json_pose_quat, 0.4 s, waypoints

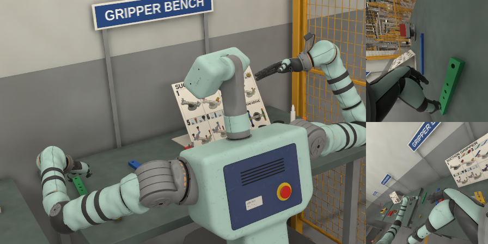R 288 -287 412, -19 97 -12, 93 14 -34, 81, tips 13 -10 103, 18 89 104, 3 89 105. L 653 280 63, 66 -7 -75, 10 100 0, 31, tips 13 -9 105, 13 -69 106, 5 -36 62. Base. Camera -918 684 845, 82 -44 -36, -49 -87 -7
{"right": {"position": [0.288, -0.287, 0.412], "rotation": [0.577, -0.568, -0.488, -0.326], "gripper": 0.081, "thumb": [0.013, -0.010, 0.103], "index": [0.018, 0.089, 0.104], "middle": [0.003, 0.089, 0.105]}, "left": {"position": [0.653, 0.280, 0.063], "rotation": [0.356, 0.045, 0.933, -0.019], "gripper": 0.031, "thumb": [0.013, -0.009, 0.105], "index": [0.013, -0.069, 0.106], "middle": [0.005, -0.036, 0.062]}, "base": [0.000, 0.000, 0.000]}

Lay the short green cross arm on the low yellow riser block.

{"left": {"position": [0.653, 0.278, 0.049], "rotation": [0.358, 0.049, 0.932, -0.019], "gripper": 0.028, "thumb": [0.013, -0.011, 0.105], "index": [0.013, -0.067, 0.106], "middle": [0.005, -0.037, 0.063]}}
